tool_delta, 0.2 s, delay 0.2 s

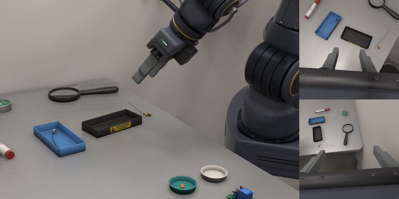R 57 178 1396, -67 63 -39, -50 0 86, 110. L 2 304 969, -55 79 28, 48 3 88, 47. Camera 457, 1 35 94, 100 -3 0

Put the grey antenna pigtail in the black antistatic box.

R500500500500500500500 L508587559512491480476
